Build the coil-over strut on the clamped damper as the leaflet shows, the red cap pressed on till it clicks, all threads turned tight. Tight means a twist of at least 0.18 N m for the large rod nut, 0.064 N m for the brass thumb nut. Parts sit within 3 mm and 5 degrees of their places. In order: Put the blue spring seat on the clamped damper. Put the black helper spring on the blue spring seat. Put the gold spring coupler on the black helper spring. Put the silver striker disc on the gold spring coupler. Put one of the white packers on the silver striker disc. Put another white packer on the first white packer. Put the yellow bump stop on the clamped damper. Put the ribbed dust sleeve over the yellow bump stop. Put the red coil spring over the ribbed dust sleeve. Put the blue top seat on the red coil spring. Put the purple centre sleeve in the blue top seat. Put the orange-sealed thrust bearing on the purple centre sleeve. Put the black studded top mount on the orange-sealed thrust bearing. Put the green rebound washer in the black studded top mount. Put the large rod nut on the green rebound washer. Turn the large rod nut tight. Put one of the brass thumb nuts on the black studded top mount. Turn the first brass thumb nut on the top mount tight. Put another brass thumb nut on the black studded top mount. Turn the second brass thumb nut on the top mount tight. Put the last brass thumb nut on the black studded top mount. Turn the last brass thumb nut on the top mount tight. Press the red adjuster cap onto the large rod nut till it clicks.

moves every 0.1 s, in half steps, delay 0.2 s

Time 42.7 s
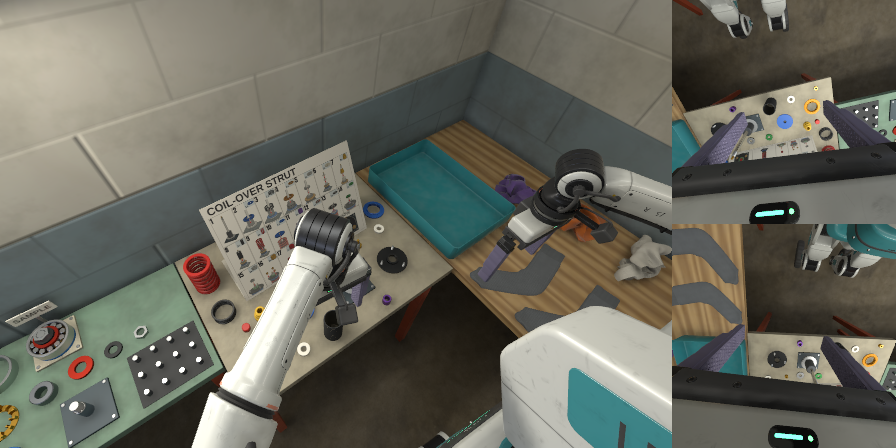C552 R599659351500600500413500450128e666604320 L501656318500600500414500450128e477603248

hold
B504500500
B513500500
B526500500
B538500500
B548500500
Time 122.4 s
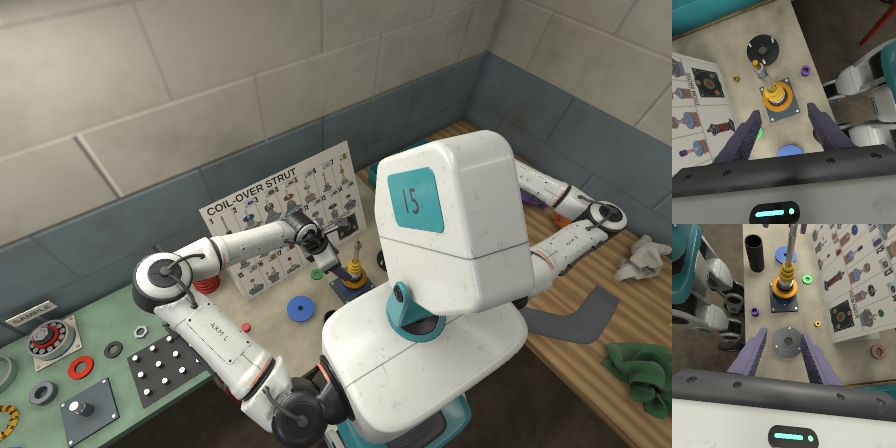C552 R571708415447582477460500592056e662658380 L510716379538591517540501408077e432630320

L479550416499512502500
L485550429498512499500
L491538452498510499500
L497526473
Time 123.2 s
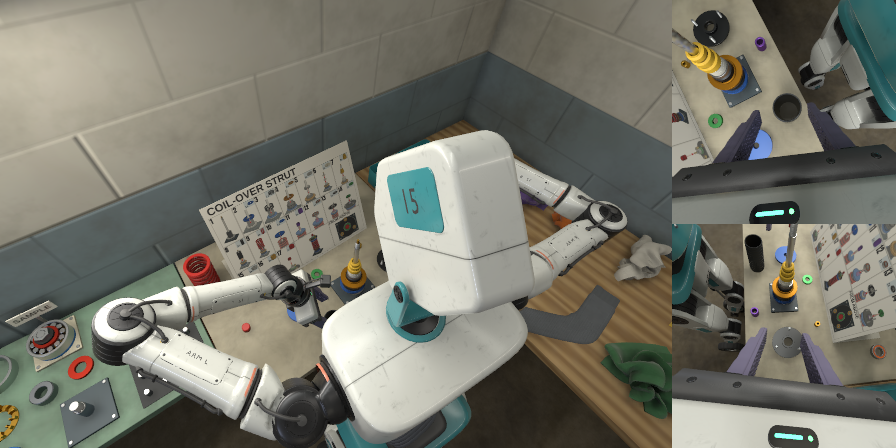C552 R571708415447582477460500592056e662658380 L503732352540591511527500404077e421638304

hold
hold
L512510502
L521522505
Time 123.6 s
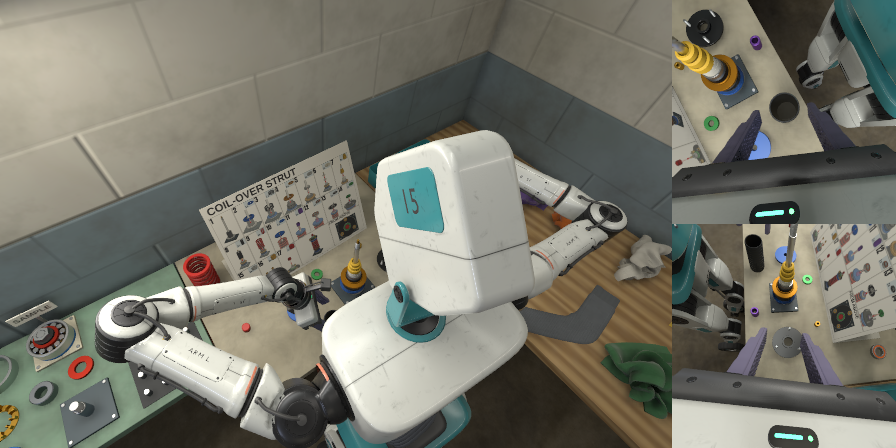C552 R571708415448582477460500592056e662658380 L503734351541591511525500403077e421638305

L523532506
L519536507e509528535
L509536503e498542518
L502534501
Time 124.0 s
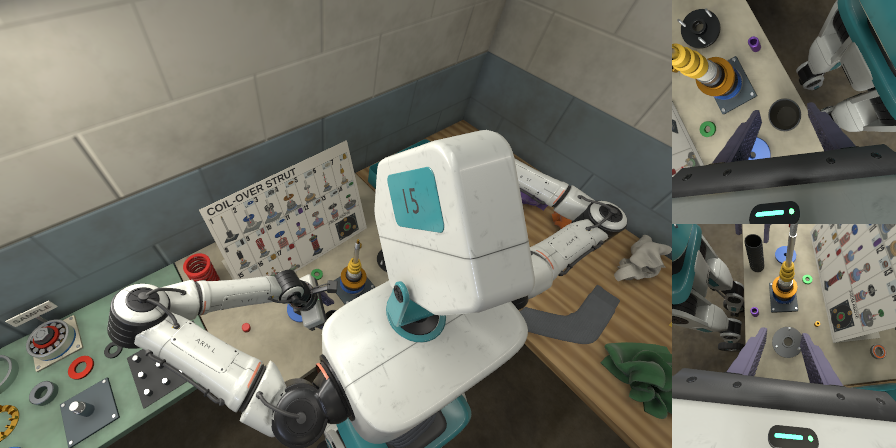C552 R571708415448582477460500592056e662658380 L507739352541591510525500403077e423640311

L500530500
L500524500
L500514500
hold
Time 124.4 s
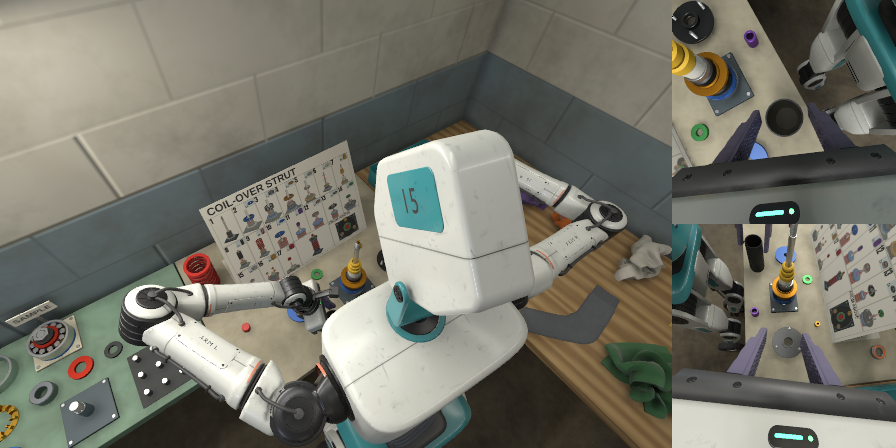C552 R571708415448582477460500592056e662658380 L508746352541591511525500403077e423647315

hold
hold
L500500500500500500475
hold
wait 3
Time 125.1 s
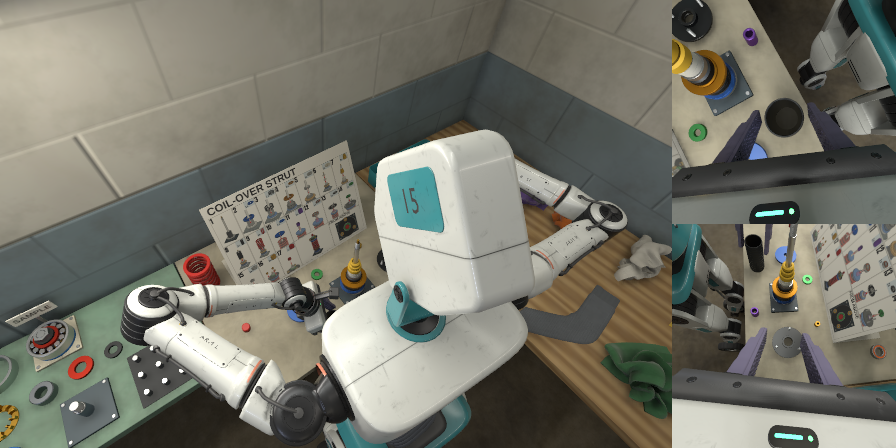C552 R571708415448582477460500592056e662658380 L508748352541591511526500403077e423648315

hold
L500488500
L500470500
L500460500500500500490
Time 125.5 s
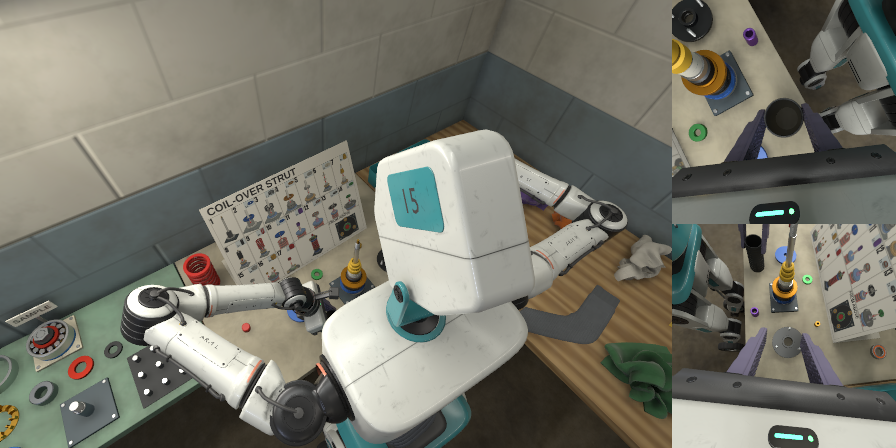C552 R571708415448582477460500592056e662658380 L508748352541591511526500403058e423648315

L499464502
L498464506
L499456508500498500500
L495438513e501464479
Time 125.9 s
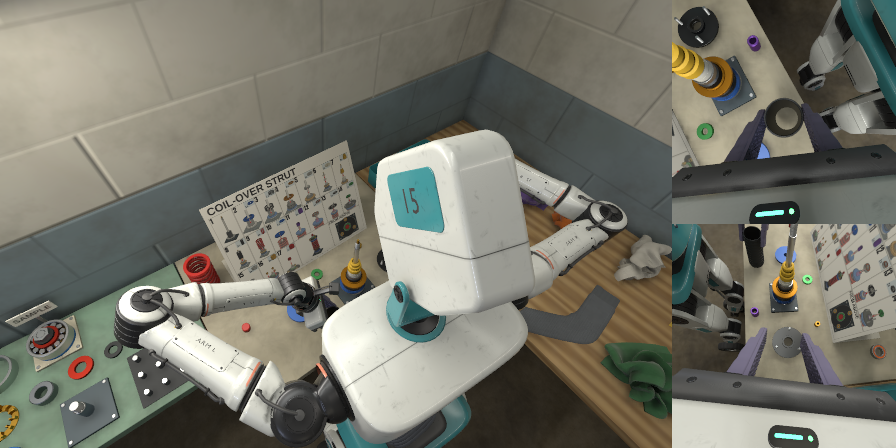C552 R571708415447582477460500592056e662658380 L508741352541591511526500403058e422644312

L491416520500498500500
L487400530500498500500
L487396531500498500500
L488396534
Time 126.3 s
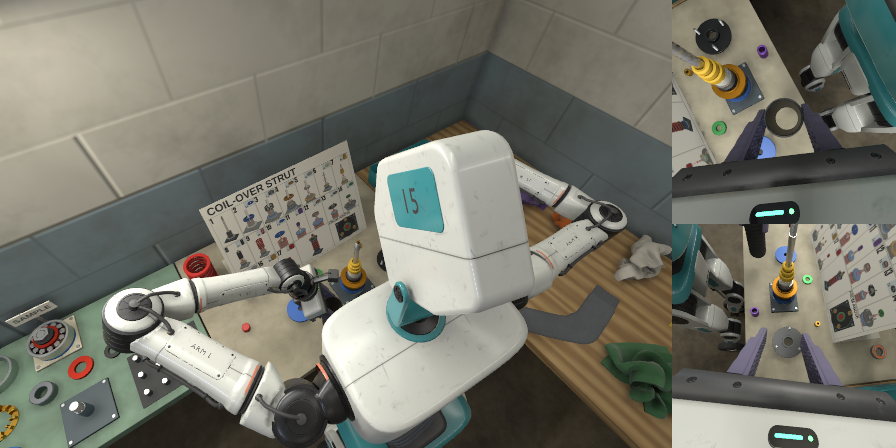C552 R571708415447582477460500592056e662658380 L507727355540591512527500404058e422637308

L491398537500498500500e512466491
L495400543e518462502
L502402547500498500500e523464514
L509408552500496500500e527466524
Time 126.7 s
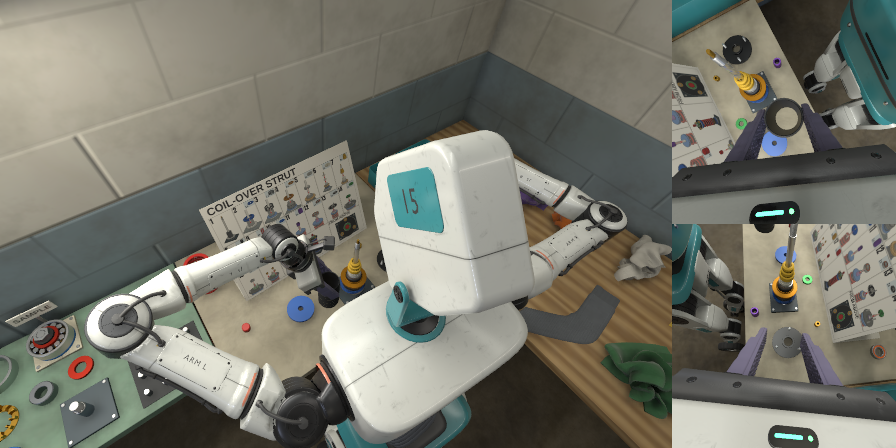C552 R571708415447582477460500592056e662658380 L504704363540591512528500404058e423630303

L518416557e534468535
L522432552e536472536
L522454540501498498500
L519472530
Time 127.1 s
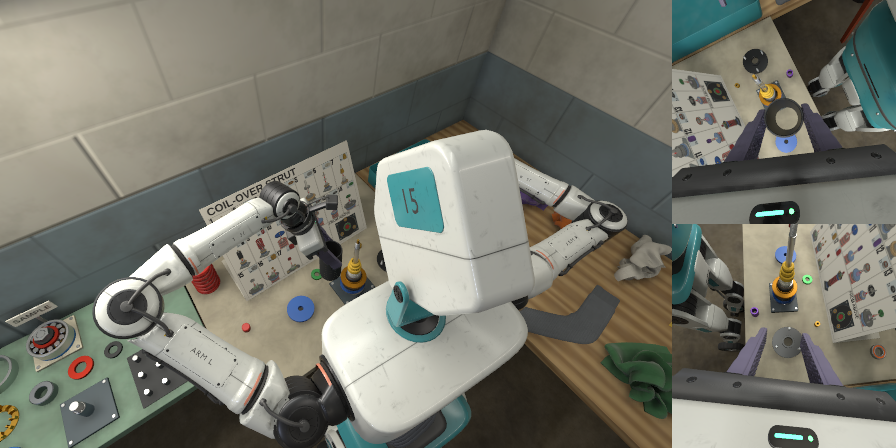C552 R571708415448582478460500592056e662658380 L506683374540591512530500405058e430622309

L517480525
L529484533
L549482549
L556484552502498501500
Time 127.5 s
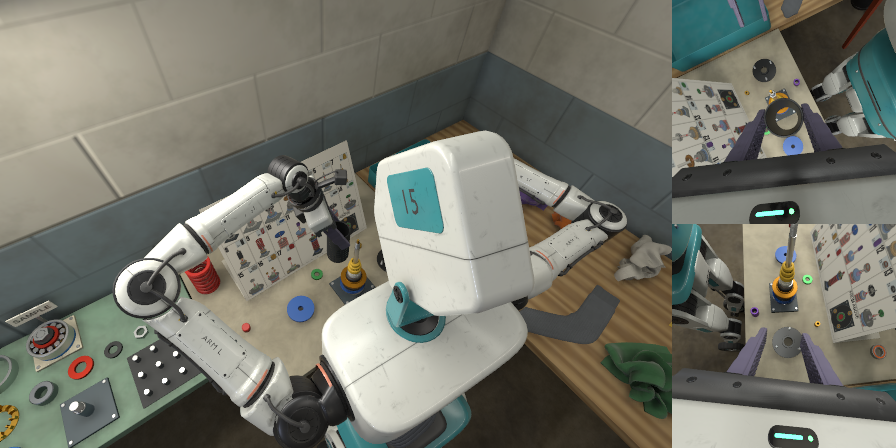C552 R571708415448582477460500592056e662658380 L510676381540591513531500405058e435619315

L547490540502498501500
L528496523
L511500510
hold
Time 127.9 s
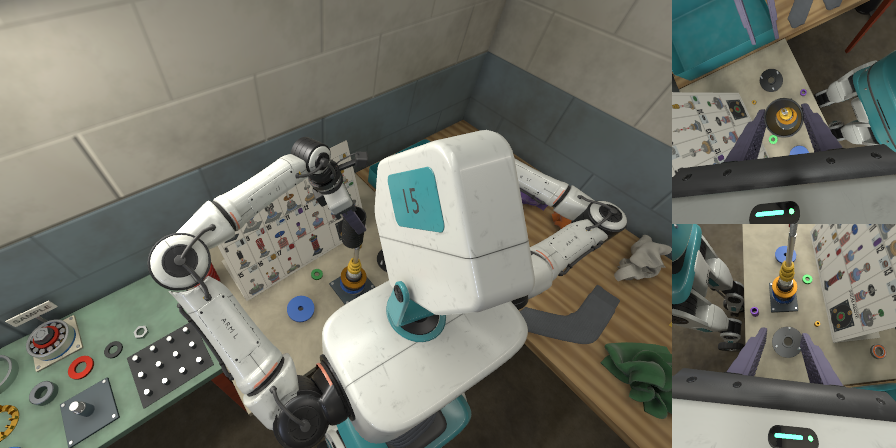C552 R571708415448582477460500592056e662658380 L521673391540591513531500405058e445617325

hold
hold
L506508502
L511522504e508500507
L509552503e501508509
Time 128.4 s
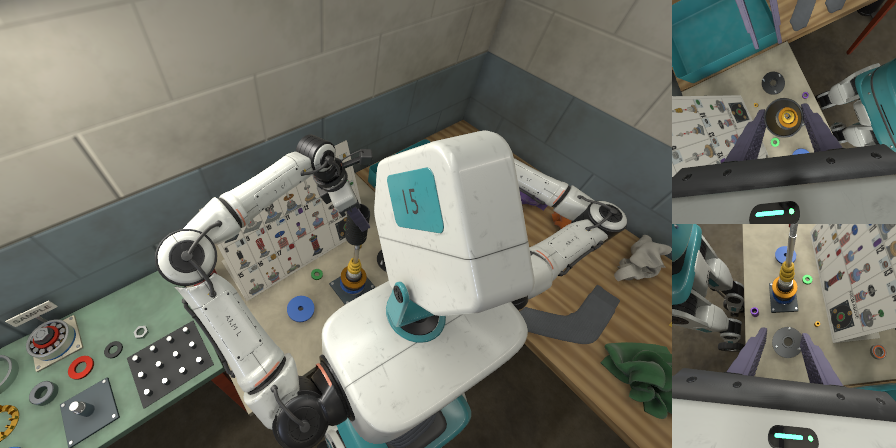C552 R571708415447582477460500592056e662658380 L522673392540591514532500405058e446617326

L504576501
L500590500
L498594499
L500594500
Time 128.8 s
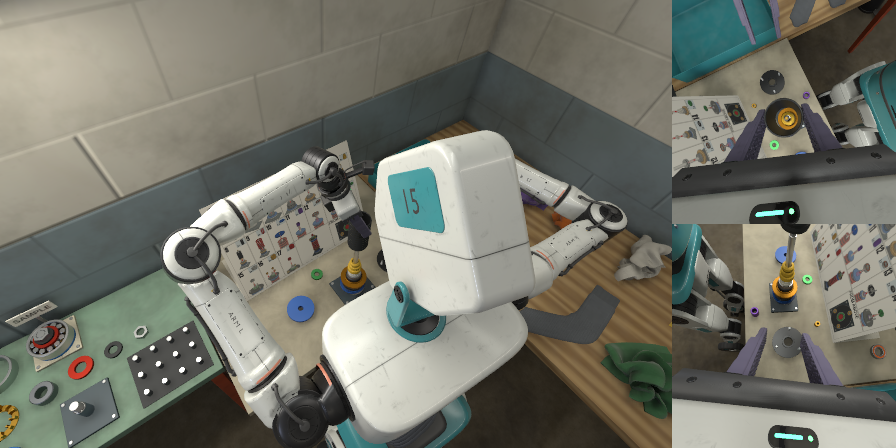C552 R571708415447582478460500592056e662658380 L524683393540591513531500405058e446620328

L500592500
L501576498e501524515
L501556498e502514511
L498540499
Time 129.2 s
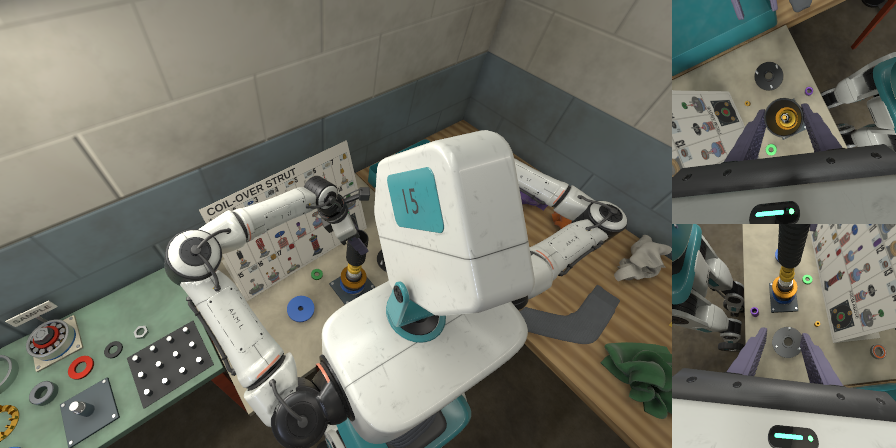C552 R571708415448582477460500592056e662658380 L524704393540591513531500405058e444628332

L500534500
L500532500
L500530500
L500528500
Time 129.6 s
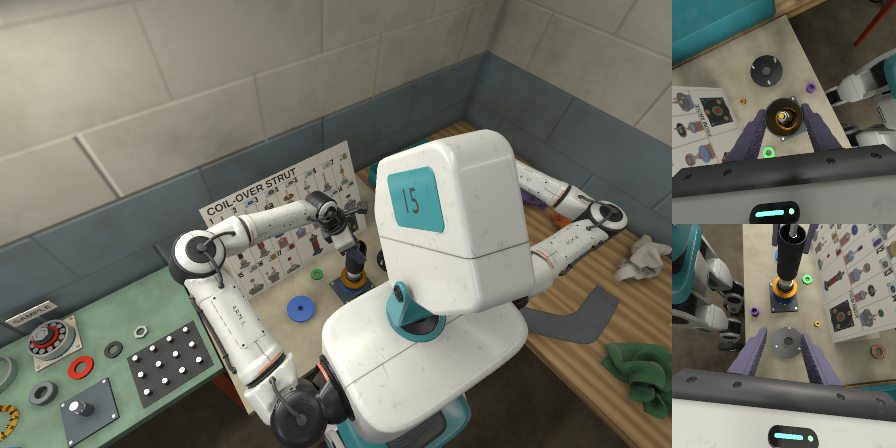C552 R571708415447582477460500592056e662658380 L524714393540591513532500405058e444631334

L500530500
L500530500
L500530500
L498528499
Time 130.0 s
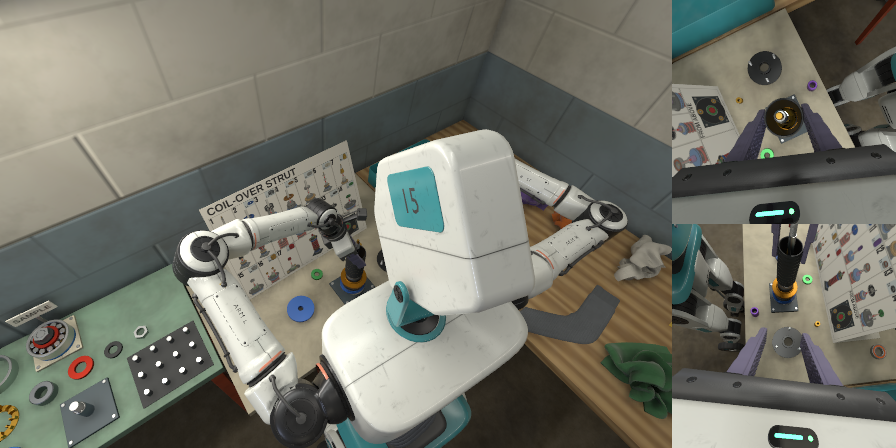C552 R571708415448582477460500592056e662658380 L524721392540591513532500405058e445634336

L498524499
L500514500
hold
hold
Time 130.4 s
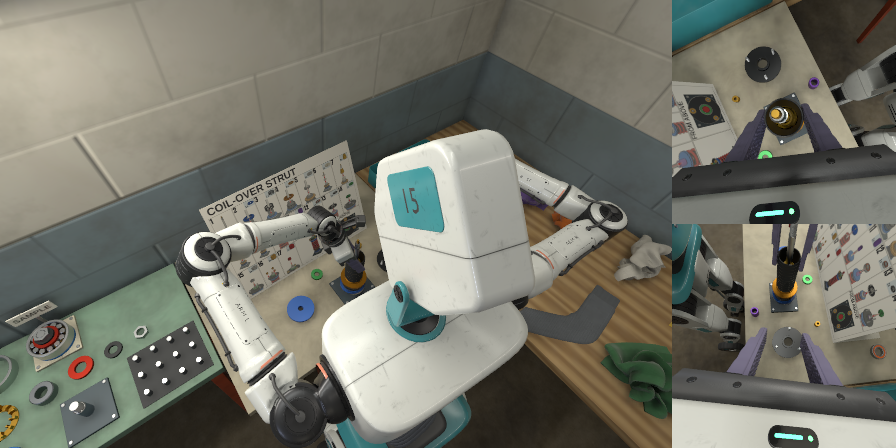C552 R571708415448582477460500592056e662658380 L524727393540591514532500405058e445637337

hold
L500502500500500500540
L500502500500500500540
L500502500498500499540
L500500500498500499540
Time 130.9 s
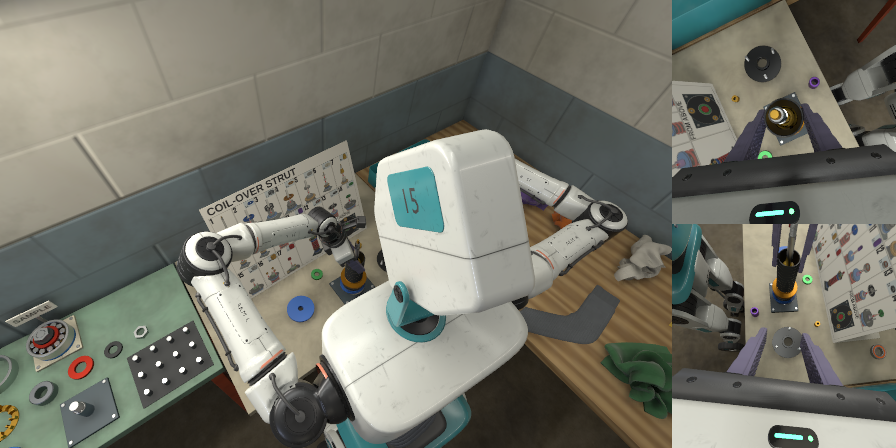C552 R571708415447582477460500592056e662658380 L524728393540591514532500405058e445637338

L500500500500500500520
hold
hold
hold
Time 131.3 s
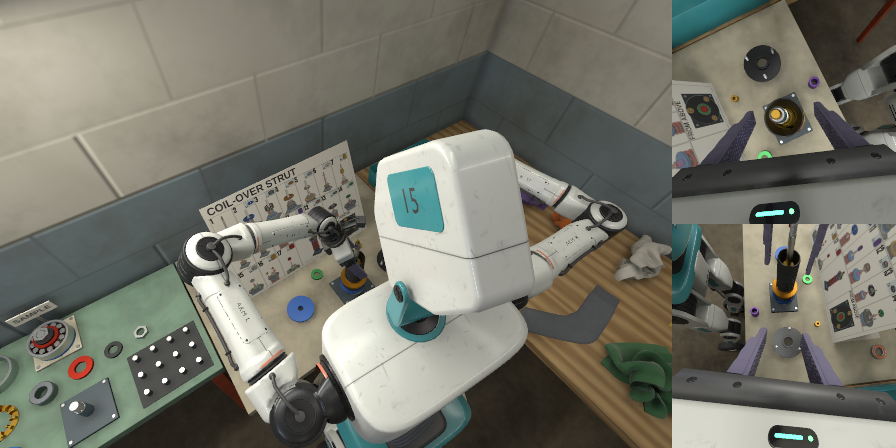C552 R571708415448582477460500592056e662658380 L524728393540591513532500405098e445638338

hold
hold
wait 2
L494488498
L487470495
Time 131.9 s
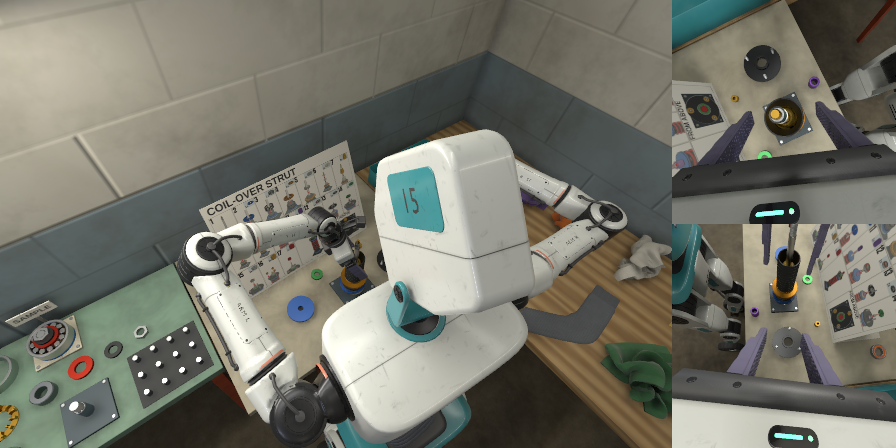C552 R571708415447582477460500592056e662658380 L524728393540591513532500405104e445638338

L481454493
L475446493500498500500
L475454493500496500500e485474471
L479470493500494500500e489478477
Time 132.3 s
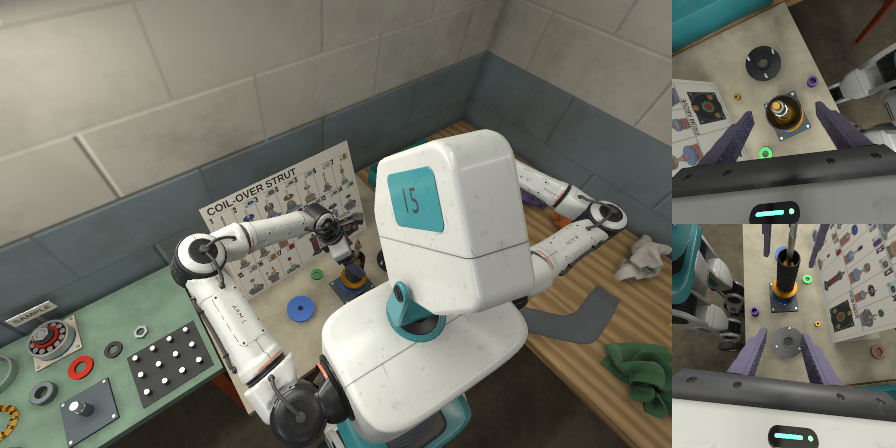C552 R571708415447582477460500592056e662658380 L521722392540591513532500405104e443635335

L473478493500490500500e484482473
L455474490500484500500e475480462
L431472484500478500500e465480443
L409472481499474502500e456482427
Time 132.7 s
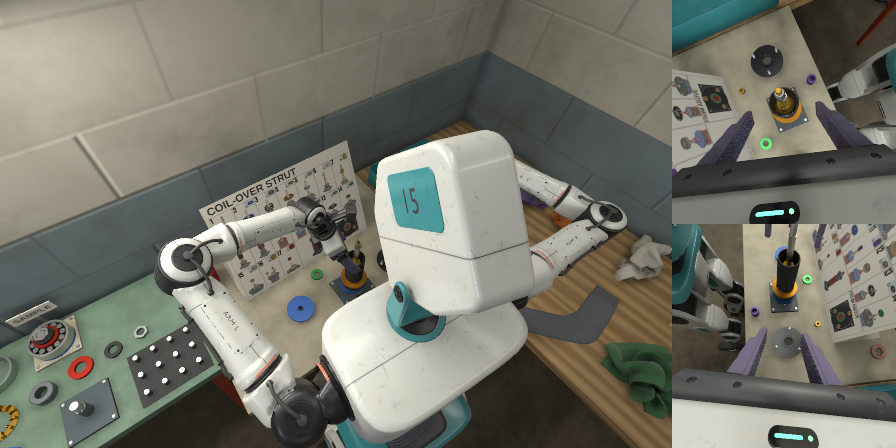C552 R571708415447582477460500592056e662658380 L516714390539591516537500407104e439630329

L395476478497472501500e454490420
L391480479497472501500e457496417
L390486480497472501500e462502421
L390490482499472502500e467508425
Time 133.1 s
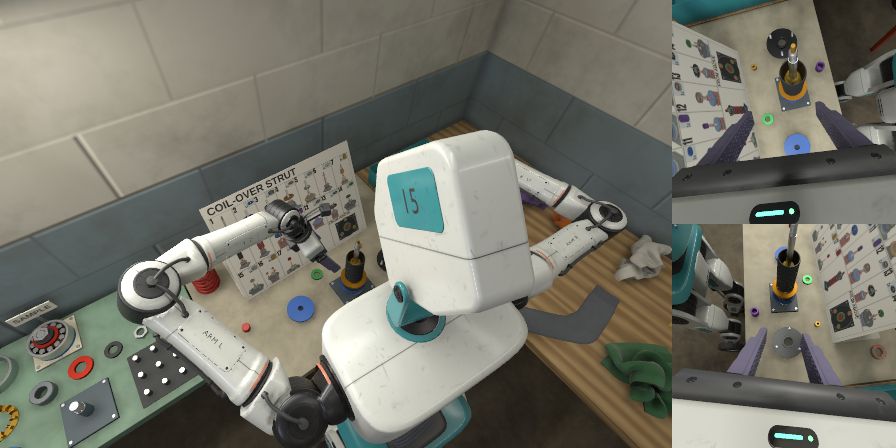C552 R571708415447582477460500592056e662658380 L497708386535591522553500415104e430627313

L389494484499472502500e472512429
L387498484497474501500e476516434
L386500487499474502500e481518440
L388504488499476502500e484522448
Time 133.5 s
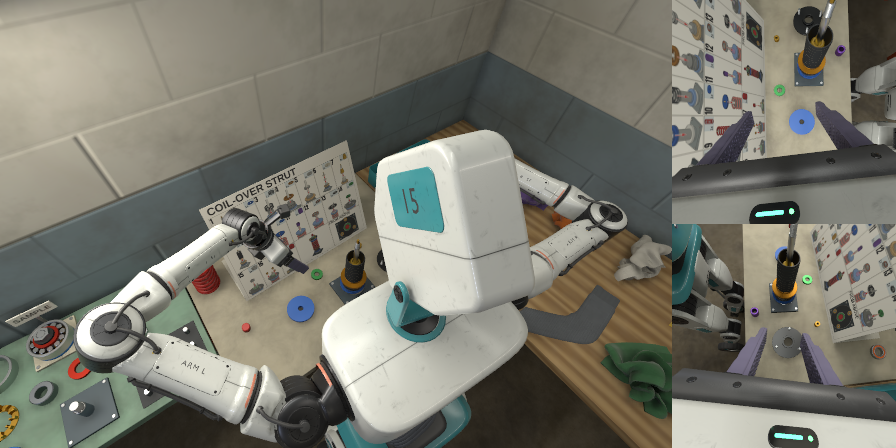C552 R571708415447582477460500592056e662658380 L473706382530591529570500429104e422629296

L387508490499476502500e483538458
L388512494497476501500
L387518496497476501500
L387520501499476502500
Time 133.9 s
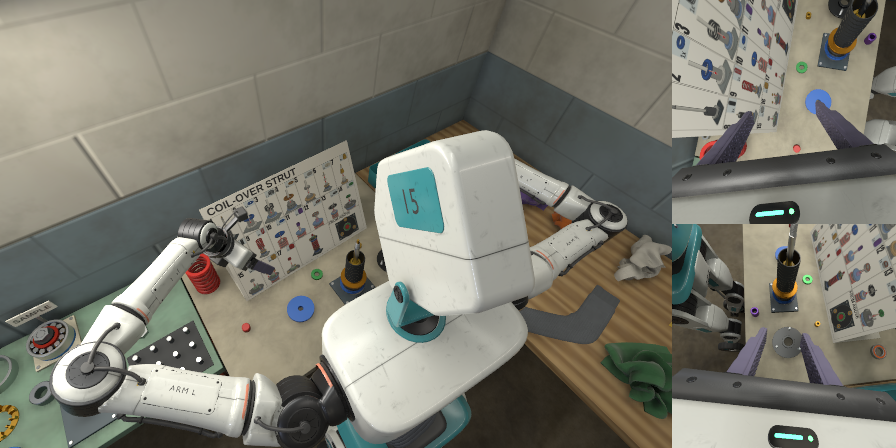C552 R571708415447582477460500592056e662658380 L448706379523591534582500443104e418635284

L390526506501478503500
L392534511502480501500
L404538515500484500500
L423538520499486502500
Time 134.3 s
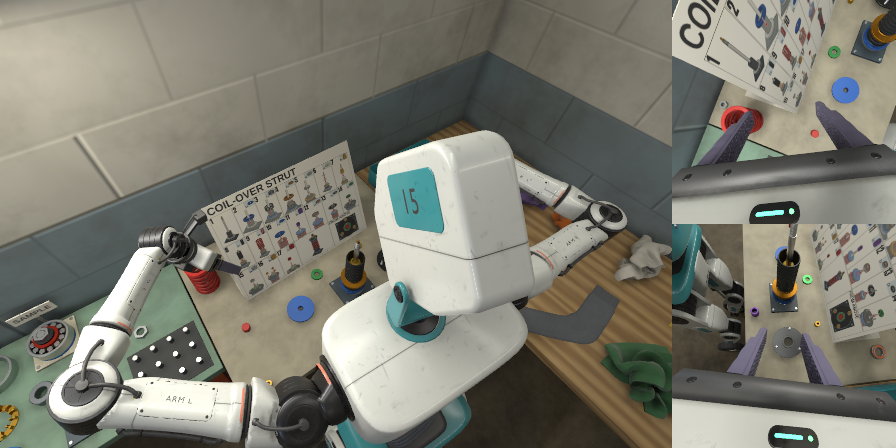C552 R571708415447582478460500592056e662658380 L424711379517592536591500458104e416641280

L447530519501490503500
L468520514
L473522516502496501500
L468534525502496501500e501512532
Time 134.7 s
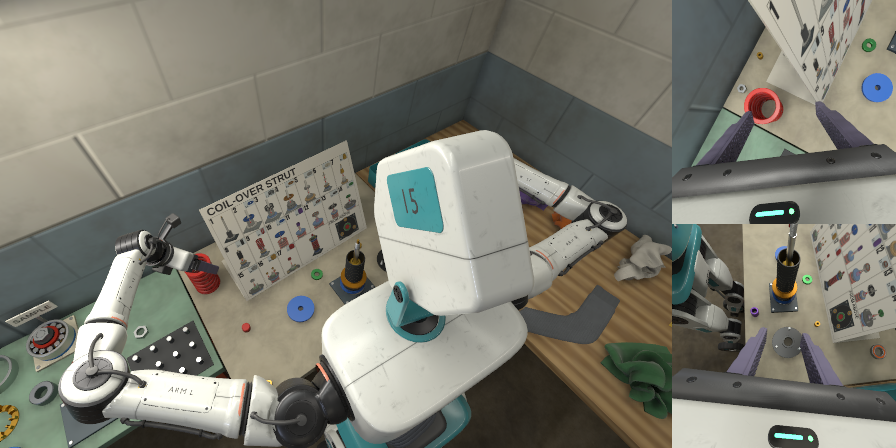C552 R571708415448582478461500592056e662658380 L406719383514591538595499468104e415645285

L466542530502498501500e502516541
L471540528502498501500e504516537
L483526519e502516524
L493512508e501508509
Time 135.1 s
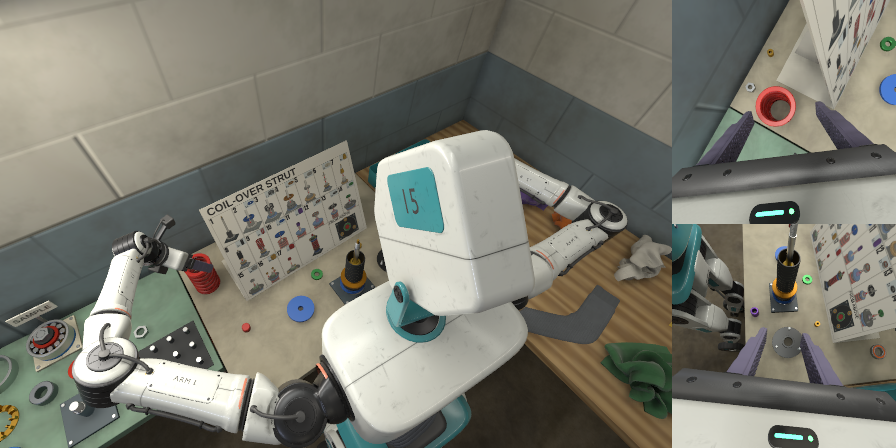C552 R571708415447582478460500592056e662658380 L400726387513591539595500470104e415648292

hold
hold
hold
L503510510
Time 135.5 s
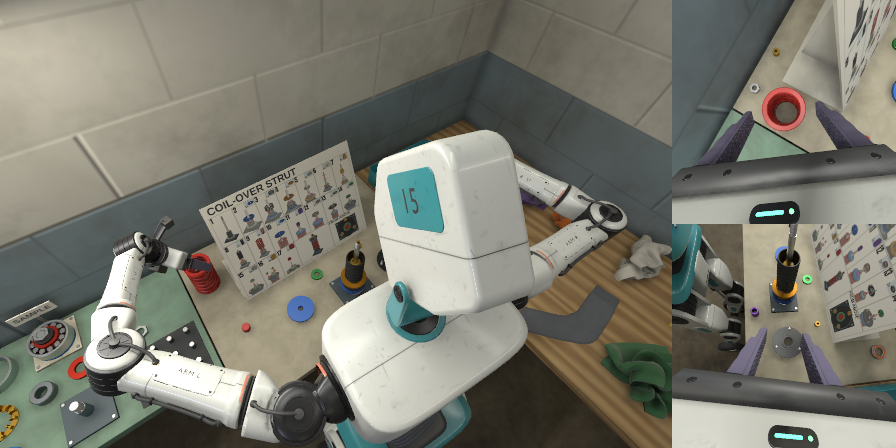C552 R571708415447582478460500592056e662658380 L397729390512591540596500470104e416650295

L504522518
L503532520
L503536516
L503534510
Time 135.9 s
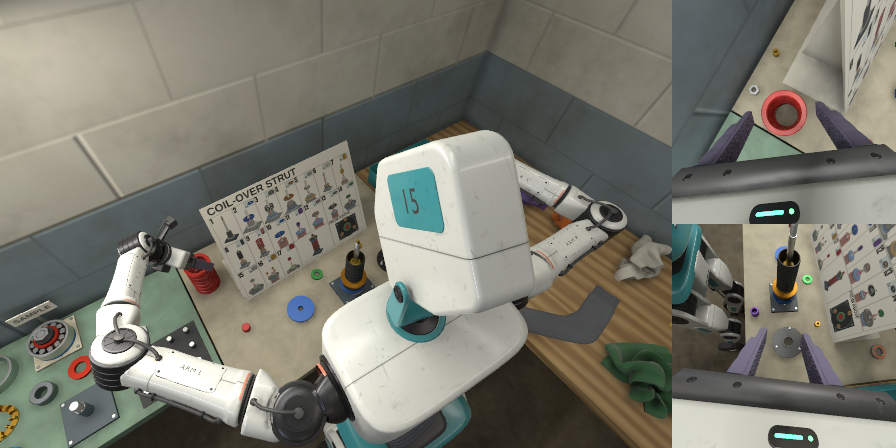C552 R571708415448582477460500592056e662658380 L398732393512591540596500470104e416651298

L501530504
L500526500
L501524498
L498514499
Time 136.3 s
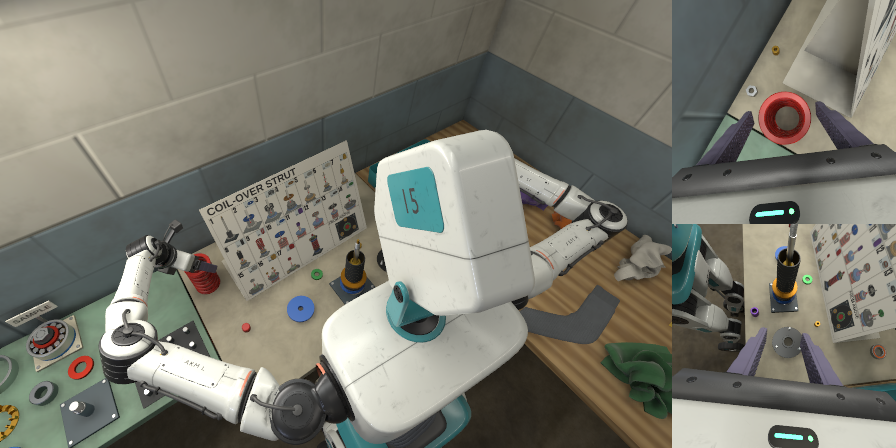C552 R571708415448582477460500592056e662658380 L398740394512591540596500470104e416655301

hold
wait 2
L500500500500500500468
hold
hold
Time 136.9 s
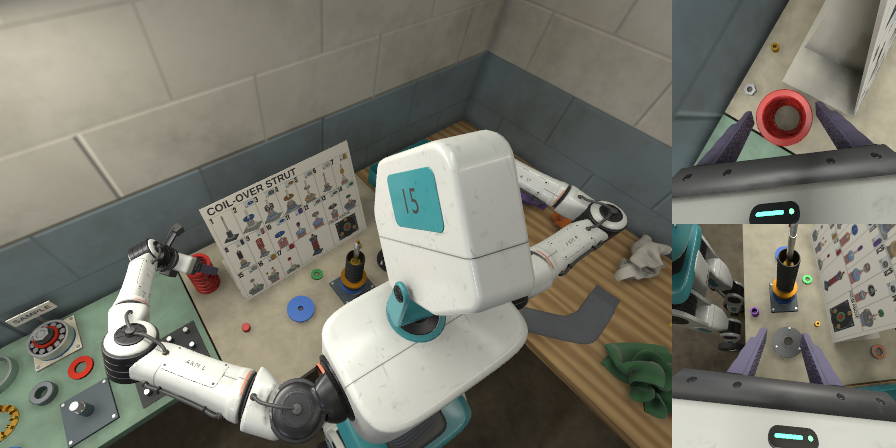C552 R571708415447582477460500592056e662658380 L398742394512591540596500470104e416656301

hold
hold
hold
L501488498
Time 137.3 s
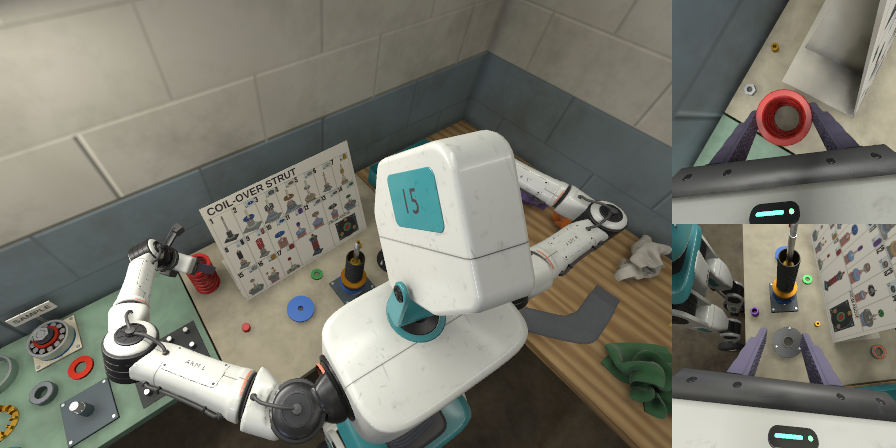C552 R571708415447582477460500592056e662658380 L398742394512591540596500470083e416656301

L501468496
L505438487503502499500
L511408474503506499500
L520394456502510501500
L529396449502510501500e496452433
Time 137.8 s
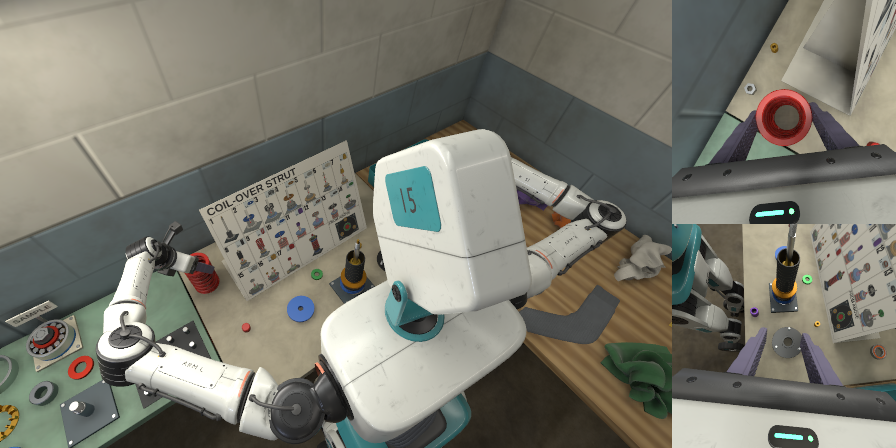C552 R570708415448582477460500592056e662658380 L398737393513591540595500470083e416654299

L535406449500510500500
L540418453501510498500
L540432463501508498500
L538446471500506500500
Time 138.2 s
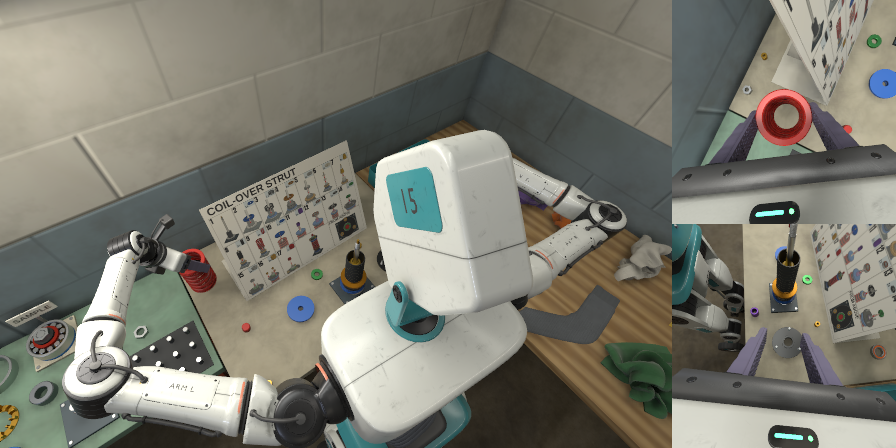C552 R570708415448582477460500592056e662658380 L404717382515591539593500463083e415644285

L533458480500504500500
L526468488501504498500
L530470487503504499500
L546460482502506501500
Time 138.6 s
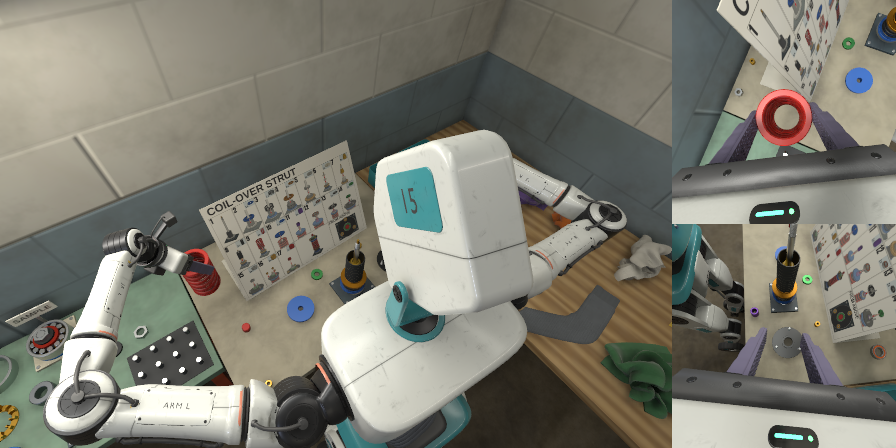C552 R571708415448582477460500592056e662658380 L412706376517591538591500459083e415642276

L568448482500508500500
L584444483501510498500e508478484
L594448486501510498500
L600452493500510500500
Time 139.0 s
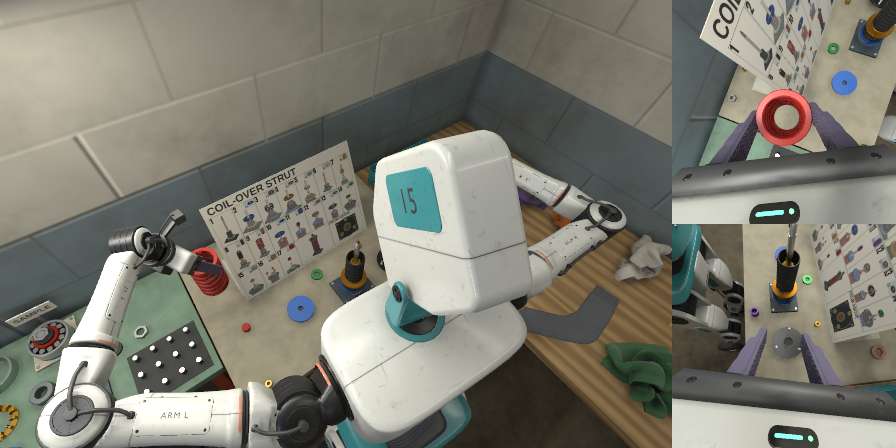C552 R570708415448582477460500592056e662658380 L421699372519591537589500455083e416641272

L601454502500510500500
L601458508501510498500
L602460512503510499500e513462530
L601462514502508501500e516456538
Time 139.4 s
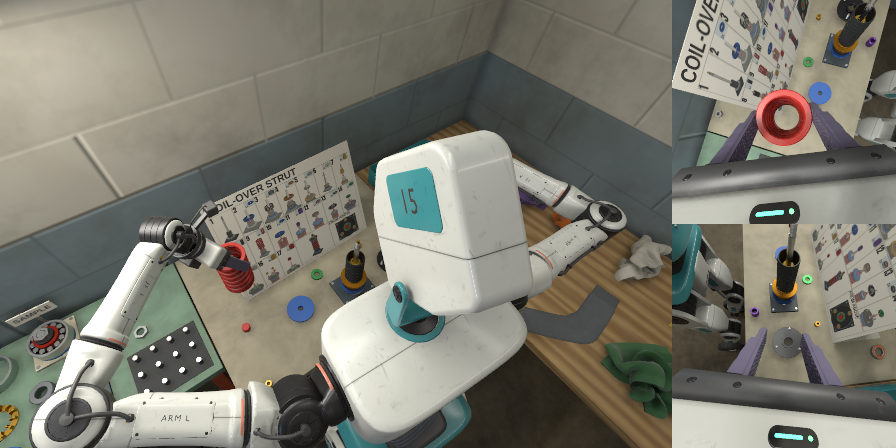C552 R571708415448582477460500592056e662658380 L443690371521591535586500449083e418635273

L600462516500508500500e520454545
L601464521501510498500e525454549
L600466524501510498500e529456555
L600466524501510498500e534458559
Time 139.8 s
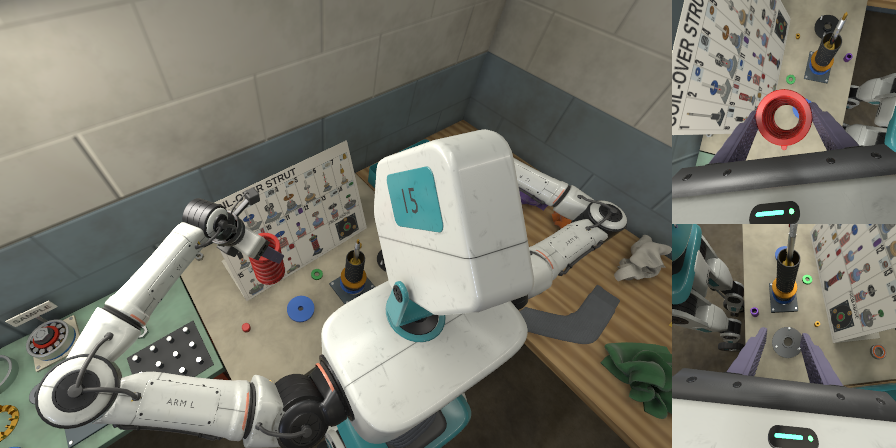C552 R571708415448582477460500592056e662658380 L465683374523591534582500443083e421626282

L599464526503510499500e540458561
L598466528502508501500e544460562
L598466530502508501500e550464564
L597466532503510499500e555468562
